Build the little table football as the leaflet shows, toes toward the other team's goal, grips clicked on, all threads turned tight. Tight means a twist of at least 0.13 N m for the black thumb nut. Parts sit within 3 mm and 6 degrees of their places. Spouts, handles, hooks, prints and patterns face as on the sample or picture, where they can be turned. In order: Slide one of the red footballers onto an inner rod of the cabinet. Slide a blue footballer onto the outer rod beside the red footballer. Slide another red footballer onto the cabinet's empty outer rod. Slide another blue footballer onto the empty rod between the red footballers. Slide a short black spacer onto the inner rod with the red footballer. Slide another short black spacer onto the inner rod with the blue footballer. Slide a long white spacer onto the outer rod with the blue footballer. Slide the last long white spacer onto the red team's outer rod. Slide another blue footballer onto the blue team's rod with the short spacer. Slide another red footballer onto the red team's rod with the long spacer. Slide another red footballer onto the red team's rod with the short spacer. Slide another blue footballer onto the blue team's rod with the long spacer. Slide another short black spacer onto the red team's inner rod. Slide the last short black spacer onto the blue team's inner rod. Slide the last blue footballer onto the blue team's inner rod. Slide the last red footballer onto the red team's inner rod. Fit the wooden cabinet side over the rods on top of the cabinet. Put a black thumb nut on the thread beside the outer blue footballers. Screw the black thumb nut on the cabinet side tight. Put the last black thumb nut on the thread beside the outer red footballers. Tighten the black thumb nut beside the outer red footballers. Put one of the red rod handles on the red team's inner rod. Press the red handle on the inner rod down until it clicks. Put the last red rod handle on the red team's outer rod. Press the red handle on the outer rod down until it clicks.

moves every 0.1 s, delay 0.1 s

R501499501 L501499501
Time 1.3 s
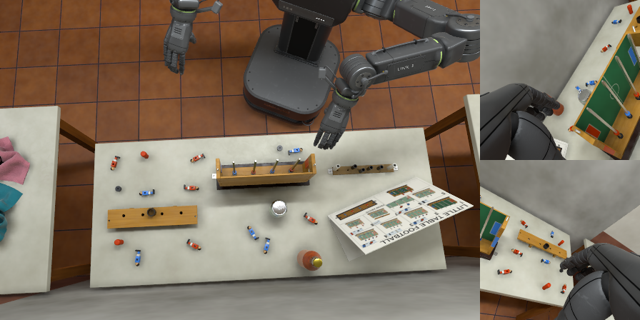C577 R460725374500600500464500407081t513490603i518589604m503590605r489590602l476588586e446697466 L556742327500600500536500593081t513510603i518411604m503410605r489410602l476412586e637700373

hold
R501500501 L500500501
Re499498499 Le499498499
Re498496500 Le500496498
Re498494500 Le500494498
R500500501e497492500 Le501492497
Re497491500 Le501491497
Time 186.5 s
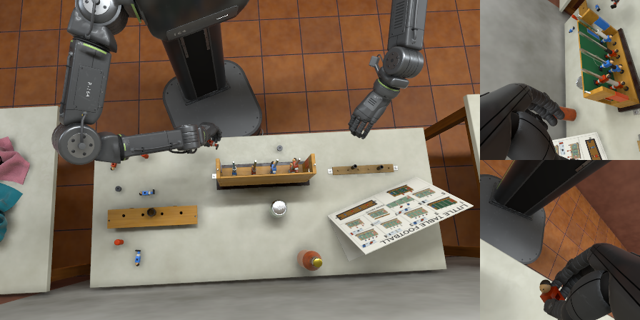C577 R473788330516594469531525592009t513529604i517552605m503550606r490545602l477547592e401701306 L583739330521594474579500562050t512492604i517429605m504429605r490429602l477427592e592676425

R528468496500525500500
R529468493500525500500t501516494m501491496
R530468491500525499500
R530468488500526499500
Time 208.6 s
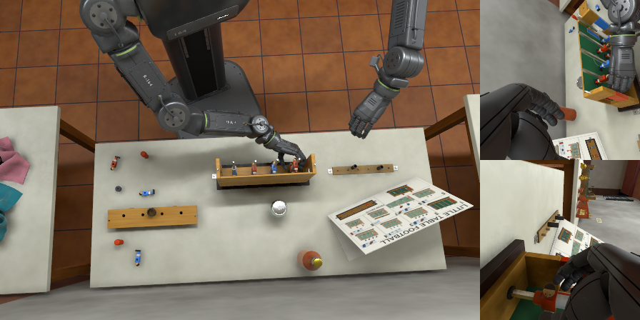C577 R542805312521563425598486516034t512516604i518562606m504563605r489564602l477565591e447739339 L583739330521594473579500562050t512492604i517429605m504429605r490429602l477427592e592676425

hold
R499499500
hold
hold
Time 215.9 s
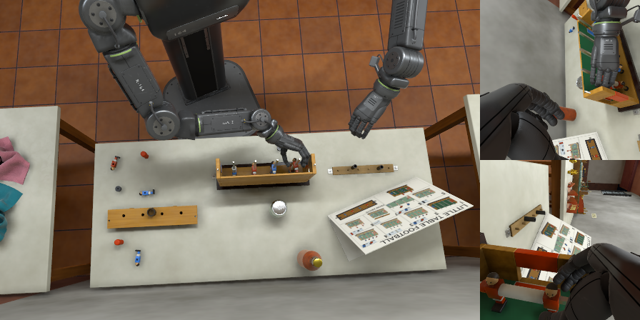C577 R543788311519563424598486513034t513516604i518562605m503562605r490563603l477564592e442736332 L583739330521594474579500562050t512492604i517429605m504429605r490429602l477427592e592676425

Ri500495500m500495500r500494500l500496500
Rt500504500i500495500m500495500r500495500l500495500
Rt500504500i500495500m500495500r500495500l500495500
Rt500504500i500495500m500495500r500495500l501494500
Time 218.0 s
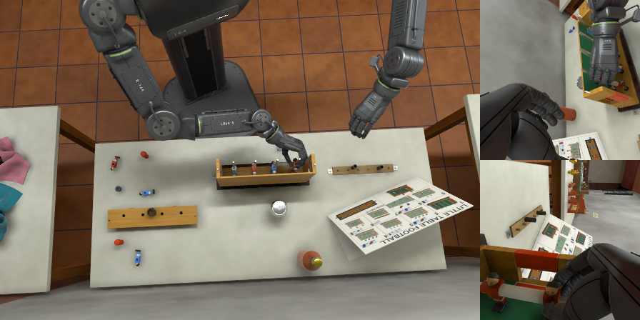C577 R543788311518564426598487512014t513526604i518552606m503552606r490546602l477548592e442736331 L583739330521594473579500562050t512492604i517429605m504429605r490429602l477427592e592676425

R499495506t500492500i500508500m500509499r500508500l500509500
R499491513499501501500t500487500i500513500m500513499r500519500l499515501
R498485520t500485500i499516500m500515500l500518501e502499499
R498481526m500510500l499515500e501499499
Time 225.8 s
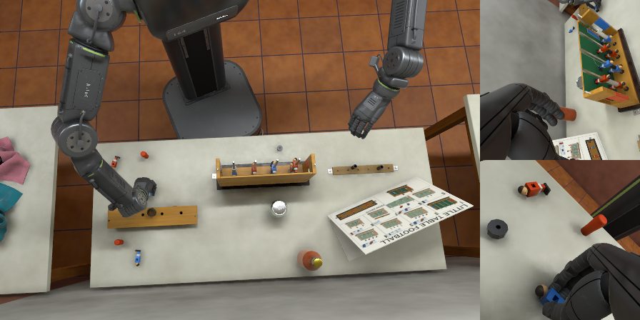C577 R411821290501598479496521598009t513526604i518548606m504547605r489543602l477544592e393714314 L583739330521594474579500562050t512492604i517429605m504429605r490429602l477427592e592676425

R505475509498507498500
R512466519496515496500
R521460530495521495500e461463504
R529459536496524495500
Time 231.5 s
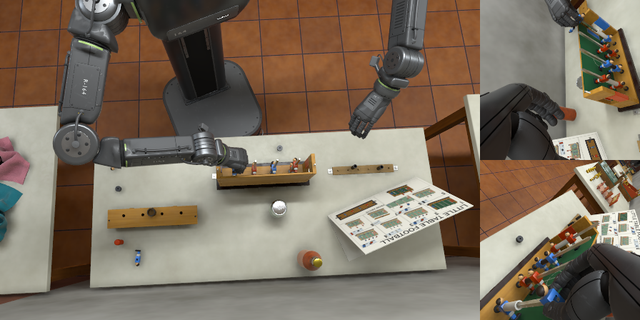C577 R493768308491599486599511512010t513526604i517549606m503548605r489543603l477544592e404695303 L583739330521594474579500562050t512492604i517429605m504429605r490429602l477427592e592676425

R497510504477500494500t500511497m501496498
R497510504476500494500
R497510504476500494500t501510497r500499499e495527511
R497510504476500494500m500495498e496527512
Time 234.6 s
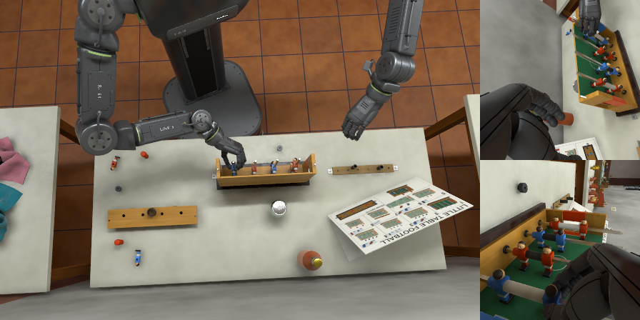C577 R492788309507566425600500509013t512525604i517550606m504550606r490542602l477544592e402724318 L578745329520594473580500559044t513488604i517431605m504431605r490433602l477429592e593677423

R498499501t500496500i500503500m500503500r500504500l500504500 L462542494500505500500t500499500i500501500m500501500
R498495506499500500500t500492500i500511499m500510499r500513500l500513500 L468536495499505500500t500495500i500503500m500502500e499508473
R498490513498500500500t501487500i500515499m500514499r500517500l500520500 L475527496499504500500t500503500i500501500
R498485522t501486500i500516499m500516499r500520501l500521500 L485515498
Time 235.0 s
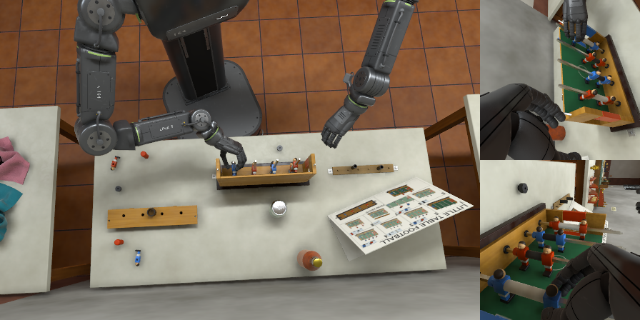C577 R492787309507566425600500509026t512519604i517557606m504557605r489551602l477553592e402724318 L567758326519594472584500555038t513484605i517433605m504433605r490433602l477432591e593680414

R498479529t500491500m500511500l500513500 L492507500
R495471533500499498500t500496500i501505500r500510500l501507499 L497501501500501500500
R491463531502497498500l500503499e489492497
R481455514508496497500e473473490
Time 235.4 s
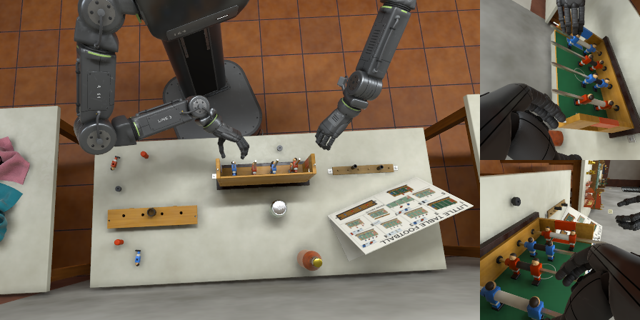C577 R491778320509565425599499510050t513508604i518570605m504570605r489570602l477571592e400725319 L565761326518594471585500553041t512487604i517434605m504434605r490433602l477432591e592681411

R472451492513495498500e458453486
R464452472517496498500l500501500e446438488
R460456460517496499500
R458461453517498500500
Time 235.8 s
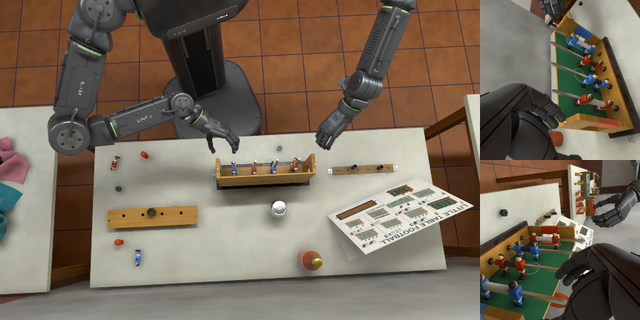C577 R482766317513575435599496515050t513508604i518571605m504571605r489571602l477573591e390713315 L565761326518594471585500553041t512487604i517434605m504434605r490433602l477432591e592681411

R458465450516498500500
R458468449516499500500
R457470449515500500500
R459472451513500501500
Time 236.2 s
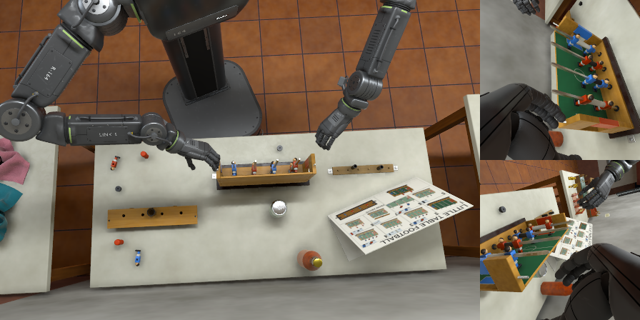C577 R467754299514587452598494517050t513508604i518571605m504571605r489571602l477573591e370688319 L565761326518594471585500553041t512487604i517434605m504434605r490433602l477432591e592681411

R460475453511501501500
R459476453510501502500e488468511 Le500500498
R457477452509502503500e486487513
R454477453508501503500e487496514
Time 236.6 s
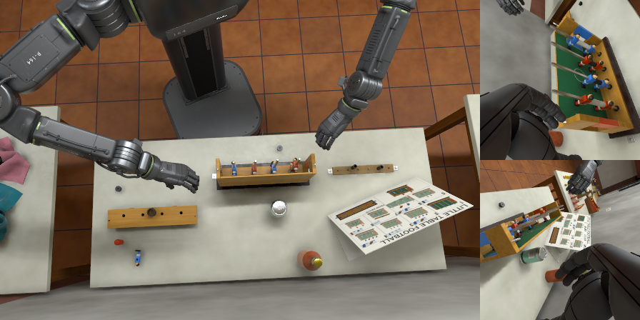C577 R453746283511592462599494515050t513508604i518571605m504571605r489571602l477573591e364676323 L565761326518594471585500553041t512487604i517434605m504434605r490433602l477432591e592681411

R453478455506500503500
R457481461503500503500
R466486469501500504500
R478491481499501504500
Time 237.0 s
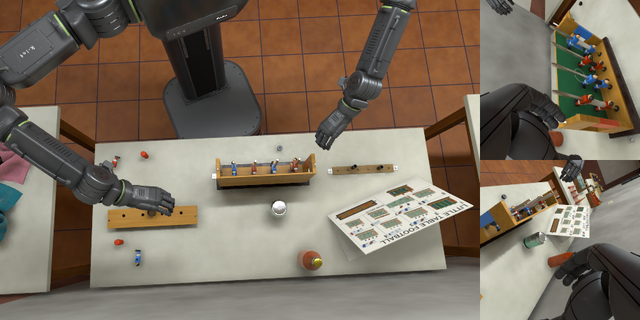C577 R440741270508594467599496514050t513508604i518571605m504571605r489571602l477573591e361677326 L565761326518594471585500553041t512487604i517434605m504434605r490433602l477432591e592681411

R488495491
R495497497499500502500
hold
R500499501
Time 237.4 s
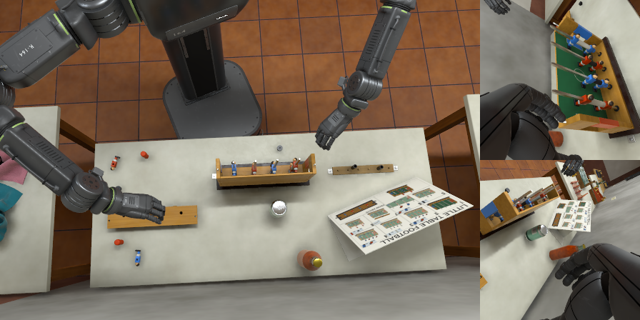C577 R436739267505594467599500514050t513508604i518571605m504571605r489571602l477573591e361676326 L565761326518594471585500553041t512487604i517434605m504434605r490433602l477432591e592681411

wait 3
R501500502
L500500501
hold
hold
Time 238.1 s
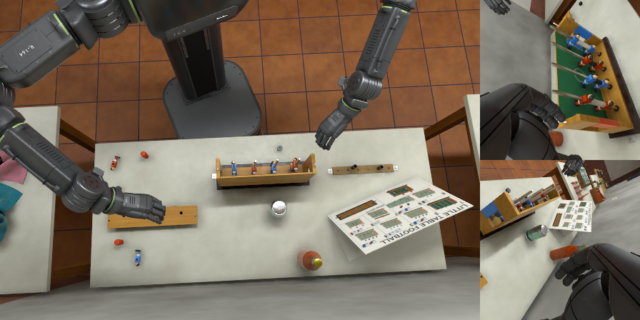C577 R436739267505594467599500514050t513508604i518571605m504571605r489571602l477573591e361676326 L565761326518594471585500553041t512487604i517434605m504434605r490433602l477432591e592681411

L500499501
R500499501
hold
B501500501
B507503508
B517507519
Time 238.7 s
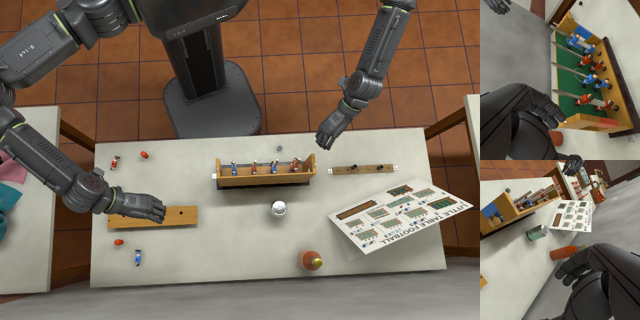C577 R436739267505594466599500515050t513508604i518571605m504571605r489571602l477573591e361676326 L565761326518594471585500553041t512487604i517434605m504434605r490433602l477432591e592681411

B529512532
B539516543
B547520552
B551522557
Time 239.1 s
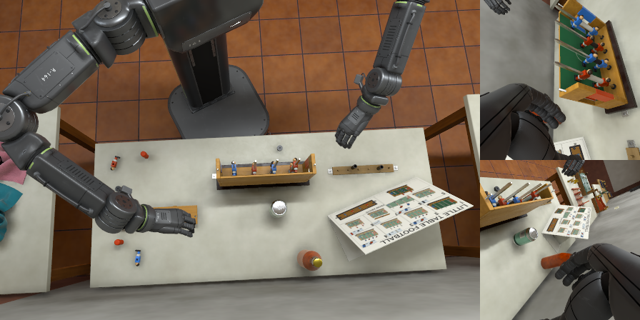C577 R466739253509594467596500526050t513508604i518571605m504571605r489571602l477573591e385676303 L587761328522594474578500563041t512487604i517434605m504434605r490433602l477432591e604681415

B552523558
B550522557
B546520552
B539517544
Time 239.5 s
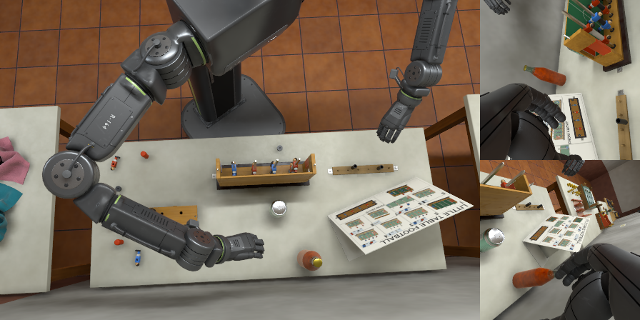C577 R505739242513594469592500540050t513508604i518571605m504571605r489571602l477573591e412676283 L614761333525594477568500574041t512487604i517434605m504434605r490433602l477432591e616681421

B529513533
B518508520
hold
hold
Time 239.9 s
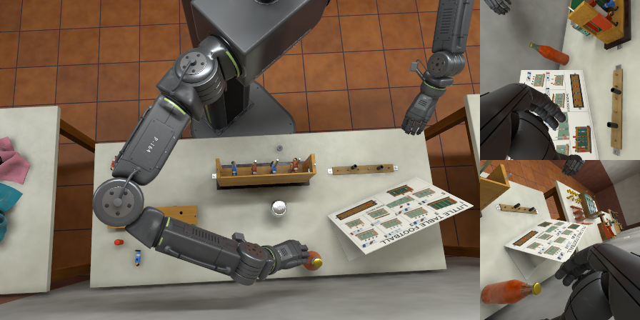C577 R529739239516594470588500548050t513508604i518571605m504571605r489571602l477573591e436676269 L629762339526594479561500579041t512487604i517434605m504434605r490433602l477432591e624681428

hold
hold
hold
hold
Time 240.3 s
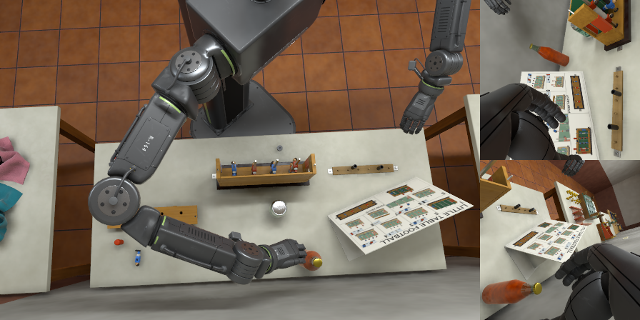C577 R527739239516594470588500547050t513508604i518571605m504571605r489571602l477573591e437676269 L628761338527594479561500579041t512487604i517434605m504434605r490433602l477432591e625681428

hold
hold
hold
hold
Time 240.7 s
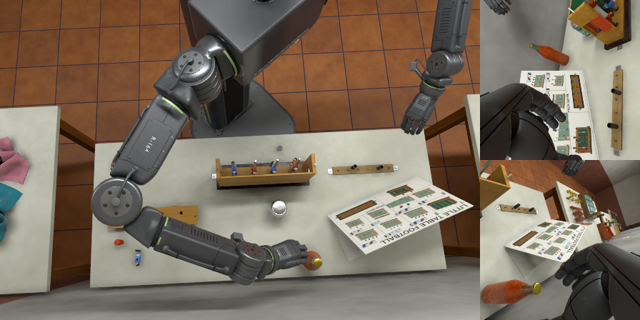C577 R527739239516594470588500547050t513508604i518571605m504571605r489571602l477573591e437676269 L628761339527594479561500579041t512487604i517434605m504434605r490433602l477432591e625681428

hold
L495510500500500499500
L488522498501501497500e502510489
L478537493e503518480
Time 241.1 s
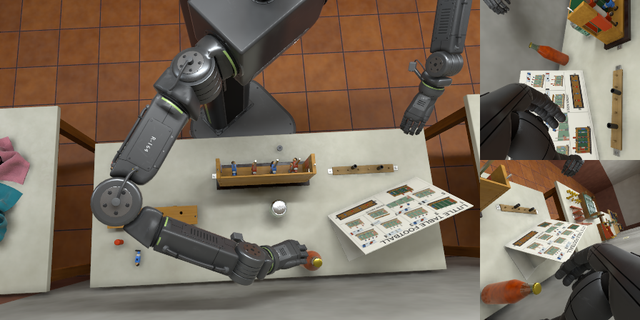C577 R528739239516594470588500547050t513508604i518571605m504571605r489571602l477573591e437676269 L627763338527594479561500579041t512487604i517434605m504434605r490433602l477432591e625681427

L470546487501502497500e503527472
L464550481500502499500e501535467
L461551477e497544467
L460549473499502500500e493547468
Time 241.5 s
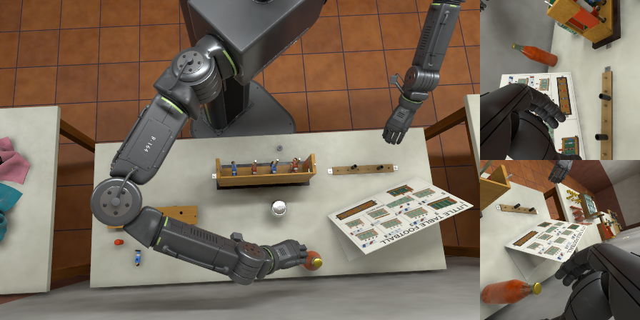C577 R527739239516594470588500547050t513508604i518571605m504571605r489571602l477573591e437676269 L618777334529594480563497578041t512487604i517434605m504434605r490433602l477432591e626688419

L460548471499502500500e488551468
L461548470499503501500e484550466
L464547470499503502500e481546464
L472541474498502502500e483535466
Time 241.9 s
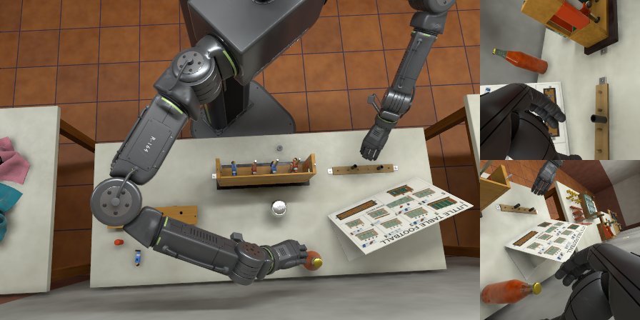C577 R527739239516594470588500547050t513508604i518571605m504571605r489571602l477573591e437676269 L605794324528594479565498576041t512487604i517434605m504434605r490433602l477432591e623704409

L482532480e486523470
L491520489499501501500e492511480
Le496504489
hold
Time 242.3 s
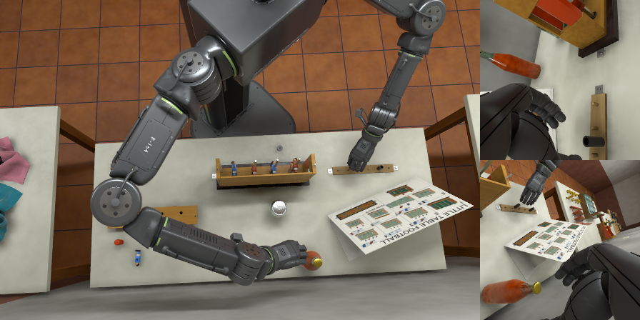C577 R527739239516594470588500547050t513508604i518571605m504571605r489571602l477573591e437676269 L599804317525594478566500575041t512487604i517434605m504434605r490433602l477432591e617714398

hold
hold
hold
L500510499t500495500i500505500m499505500r500505500l500506500
L500520497
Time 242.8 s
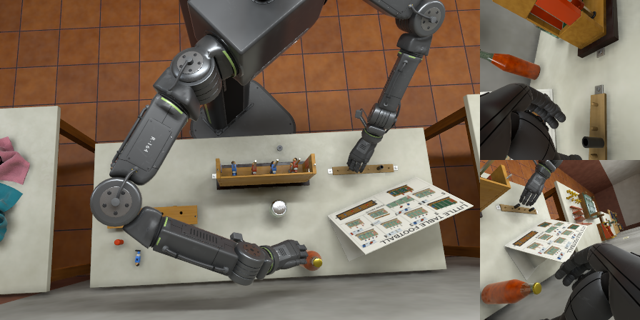C577 R527739239516594470588500547050t513508604i518571605m504571605r489571602l477573591e437676269 L599805317525594478566500575041t512487604i517434605m504434605r490433602l477432591e617714398

L501529496t500495500i500505500m500505500r500505500l500506500
L503530495t500496500i500505500m500505500r500505500l500505500
L505526495t500496500i500505500m500505500r500505500l500506500
L506520495t500496500i500505500m500505500r500504500l500505500
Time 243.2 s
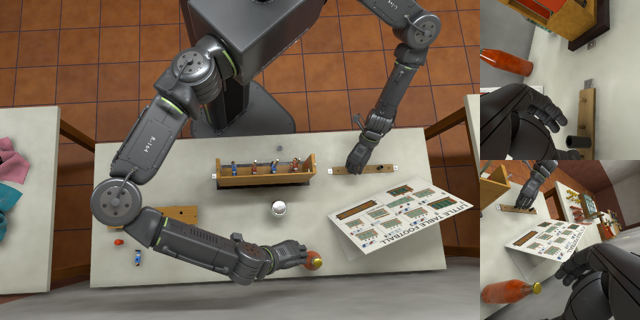C577 R527739239516594470588500547050t513508604i518571605m504571605r489571602l477573591e437676269 L600814316525594477566500575028t513482605i517441605m503441605r490440602l477440591e615716391

Lt500496500i500505500m500506500r500504500l500505500
Lt500495500i500505500m500506500r500504500l500505500
Lt500495500i500506500m500506500r500504500l500505500
Lt500495500i501506500m500506500r500505500l500505500
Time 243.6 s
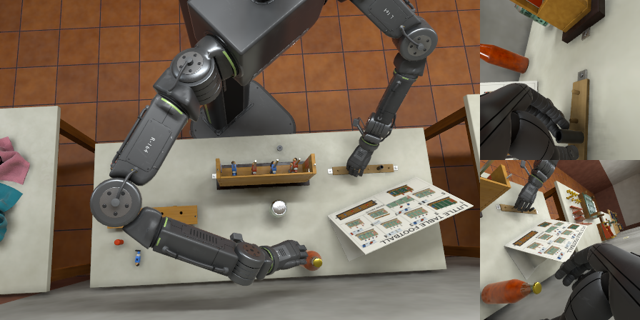C577 R527739239516594470588500547050t513508604i518571605m504571605r489571602l477573591e437676269 L601818314525594477566500575015t513476605i517448606m503448606r490446602l477447592e612715382

Lt500495500i501506500m500506500r500504500l500505500
Lt500495500i500506500m500506500r500505500l500505500
Lt500500499i500501500m500506500r500505500l500505500
Lt501495498i499504498m500501499r500508500l500505500
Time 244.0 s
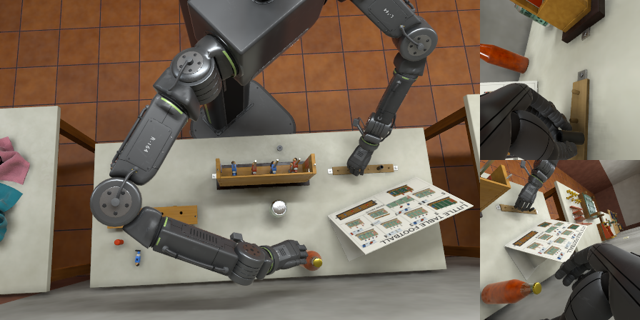C577 R527739239516594470588500547050t513508604i518571605m504571605r489571602l477573591e437676269 L601818314525594477566500575008t512474605i518451607m503455606r490451602l476452592e612715382

Lt501489496i499507497m500500498r500507500
Lt502485495i499509496m500501498
hold
Lt502488496i500510496
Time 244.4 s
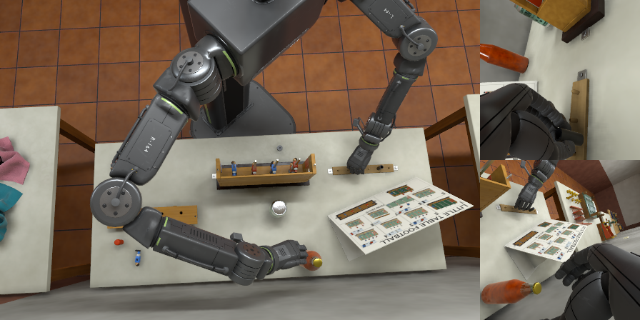C577 R527739239516594470588500547050t513508604i518571605m504571605r489571602l477573591e437676269 L601818314525594478566500575004t512471603i517450606m503457604r490458602l476457592e612715382

L499497501t502489497i500511496
L499492501
L498482502
L497469503500500499500
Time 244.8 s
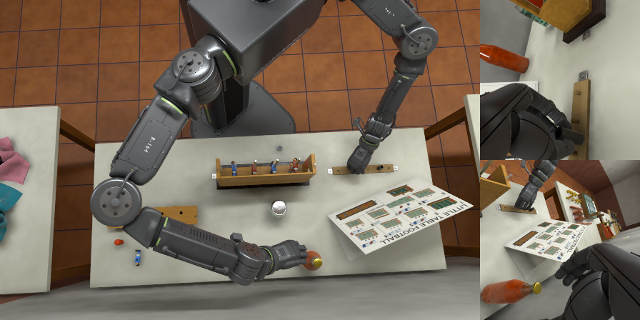C577 R527739239516594470588500547050t513508604i518571605m504571605r489571602l477573591e437676269 L601816314526594478566500575004t512470604i519450606m503457604r490458602l476457592e614714384

L493456507501501498500
L487446512502503496500
L478443518503506495500
L468446523503508495500
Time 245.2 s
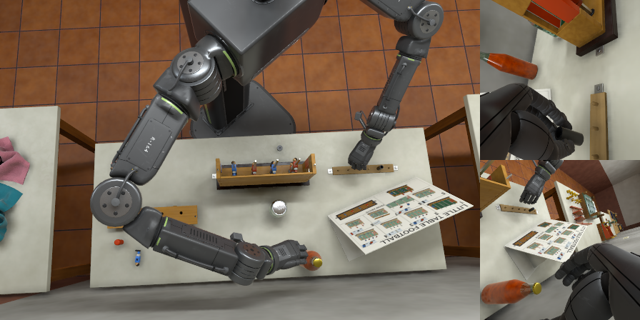C577 R527739239516594470588500547050t513508604i518571605m504571605r489571602l477573591e437676269 L597800317528594479568496573004t512470604i519450606m503457604r490458602l476457592e618714400

L459453525503510496500
L451460526503511497500
L445465524502512498500e504493508
L441469522502513499500
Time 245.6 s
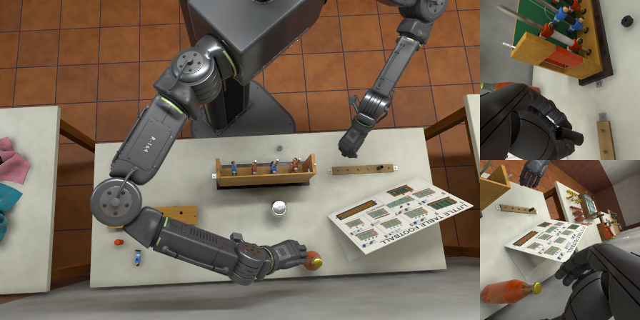C577 R527739239516594470588500547050t513508604i518571605m504571605r489571602l477573591e437676269 L583786325530593479576490564004t512470604i519450606m503457604r490458602l476457592e620711408

L438472518502514500500t504489497i498512496
L437474514502515501500
L436474508501515501500
L436475503501515502500
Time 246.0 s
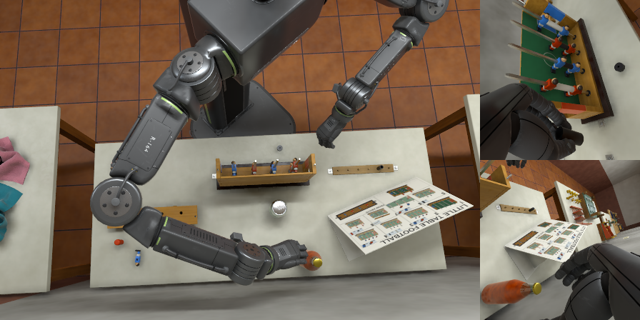C577 R527739239516594470588500547050t513508604i518571605m504571605r489571602l477573591e437676269 L563777330527593475585489551004t513470604i518450606m503457604r490458602l476457592e619712404

L436475498501515503500
L437475493501516504500
L438475488501516504500
L439475483500516505500
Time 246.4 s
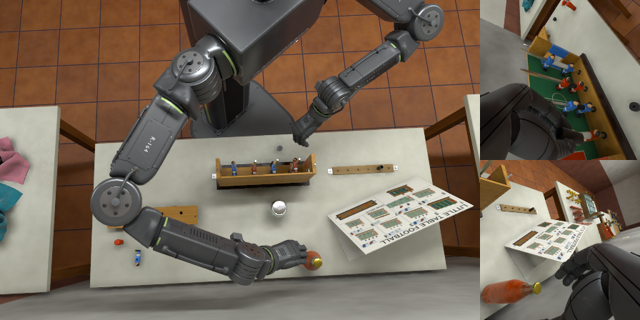C577 R527739239516594470588500547050t513508604i518571605m504571605r489571602l477573591e437676269 L544770328520594473592491537004t513470604i518450606m503457604r490458602l476457592e616715394

L441476478500515506500
L443476474501515507500
L446477470501516508500
L448478465501516509500
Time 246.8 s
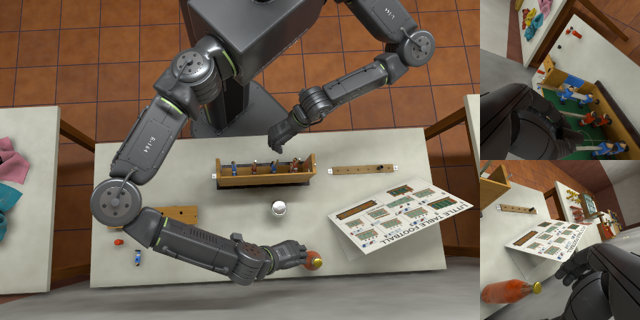C577 R527739239516594470588500547050t513508604i518571605m504571605r489571602l477573591e437676269 L522761319508595471598498518004t513470604i518450606m503457604r490458602l476457592e606714370

L455483467501515510500
L467491474501511510500t501489496
L481497483500507508500
L492500492500503505500
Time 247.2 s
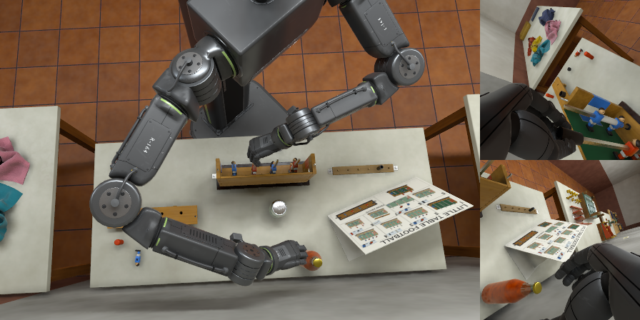C577 R527739238516594470588500547050t513508604i518571605m504571605r489571602l477573591e437676269 L509757309494596473600508504004t512470604i518450606m503457604r490458602l476457592e598712359

hold
hold
hold
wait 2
L501500502
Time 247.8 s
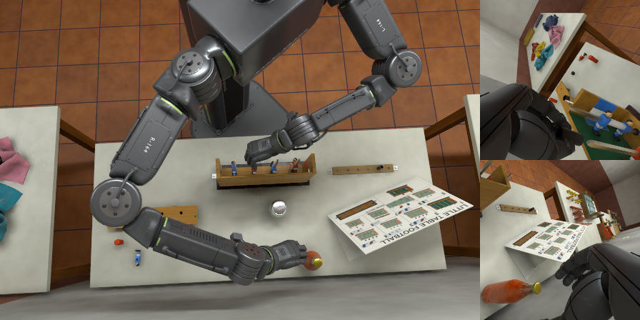C577 R527739239516594470588500547050t513508604i518571605m504571605r489571602l477573591e437676269 L509758308492596473599510503004t512470604i518450606m503457604r490458602l476457592e598713358

L501500503
hold
Lt503490497i499513495
hold
hold
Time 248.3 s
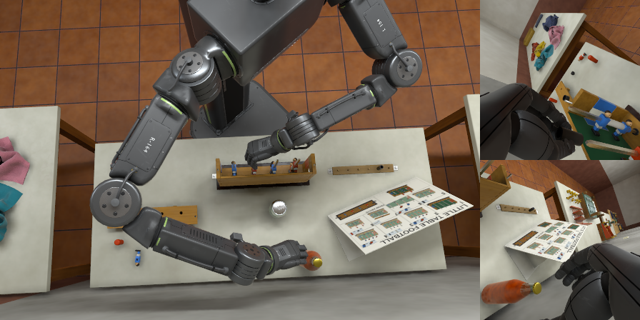C577 R527739239516594470588500547050t513508604i518571605m504571605r489571602l477573591e437676269 L509758308492596473599510503004t512470604i518450606m503457604r490458602l476457592e598713359

L501501501501500500500
L501503500504500500500
L501505498507500501500e496496494
L501505498509500501500
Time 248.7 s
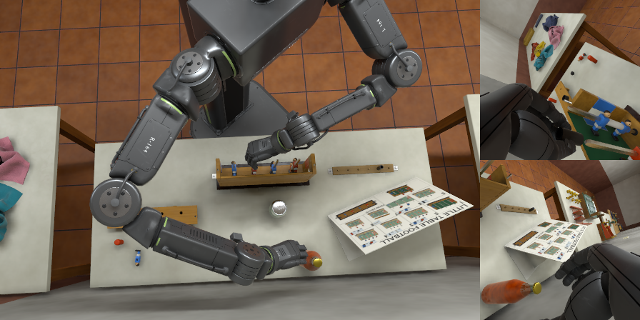C577 R527739239516594470588500547050t513508604i518571605m504571605r489571602l477573591e437676269 L509758308492596475599510503004t513471604i518450606m503457604r490458602l476457592e597712358

L501505498507500501500
L501505500
L500505501
L500505502
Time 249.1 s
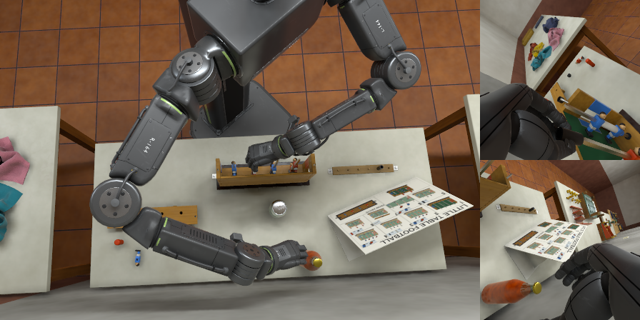C577 R527739238516594470588500547050t513508604i518571605m504571605r489571602l477573591e437676269 L509760308490598482599510504004t513471604i518450606m503457604r490458602l476457592e596712357

L500505502
L500505501
L500505501
L500505501
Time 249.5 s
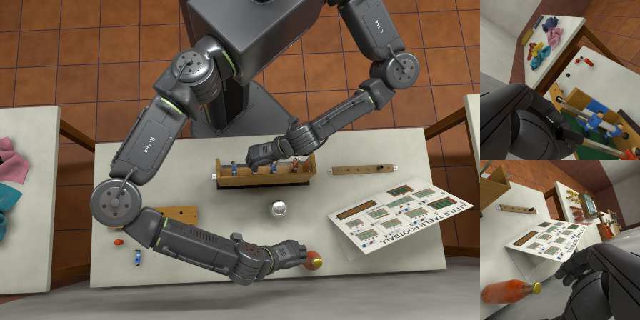C577 R527739239516594470588500547050t513508604i518571605m504571605r489571602l477573591e437676269 L509762308491598482599510504004t513471604i518450606m503457604r490458602l476457592e596713357

hold
L500502502
hold
hold
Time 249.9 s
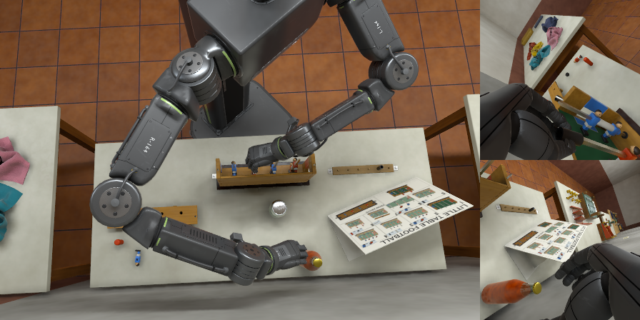C577 R527739239516594470588500547050t513508604i518571605m504571605r489571602l477573591e437676269 L509763308490598482599510504004t513471604i518450606m503457604r490458602l476457592e596714358

hold
L500505502496500499500t502490497i499511496m500499500
L500511503490499498500
L500515504484499497500t501491497
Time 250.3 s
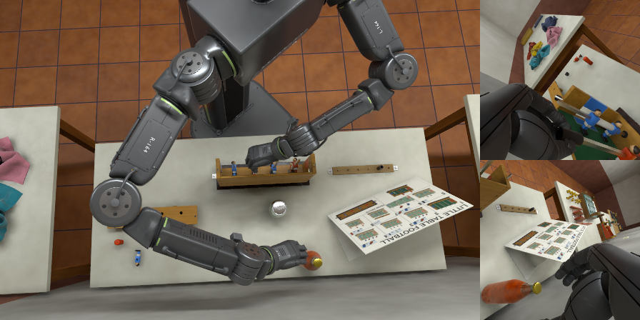C577 R527739239516594470588500547050t513508604i518571605m504571605r489571602l477573591e437676269 L509764308491598480599510504004t513471604i517450606m503457604r490458602l476457592e596714358

L500515505480498496500t501492497
L499514506477498496500i500511496
L499514505476498496500t501492498
L499513505476499496500
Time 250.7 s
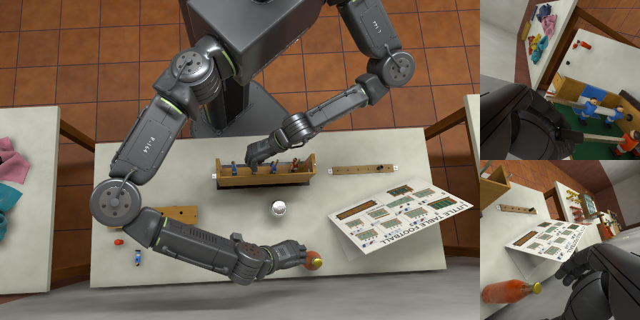C577 R527739239516594470588500547050t513508604i518571605m504571605r489571602l477573591e437676269 L509769308496591459600507504005t512471604i517450606m503456604r490458602l476457592e597719363

L500513505476499495500
L500514505476498495500i499510496
L500516505476498495500
L500522504479498496500t502492498
